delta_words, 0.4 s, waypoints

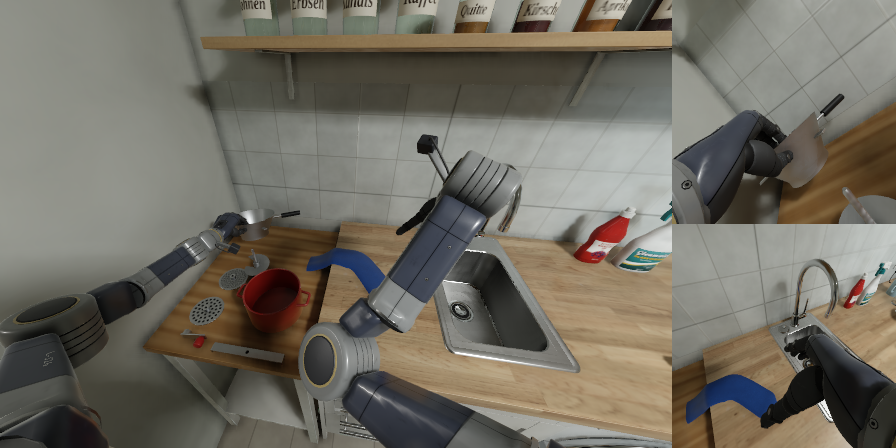R 190 302 415, -37 84 40, 83 9 56, 96, tips 15 -12 123, 21 106 124, 4 106 125, -13 107 122, -28 104 102. L -345 512 673, 13 75 65, -15 66 -74, 0, tips 16 -43 123, 21 -55 125, 2 -50 124, -12 -52 121, -27 -58 109. Base. Camera 1507, 0 59 81, 100 0 0

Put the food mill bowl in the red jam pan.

R near 1 tipaway 0 L right 20 up 49 near 72 tipaway 2 cw 13 tipright 1 open 1t505461474i499527486m503511493r501504498l500500500 B500500500
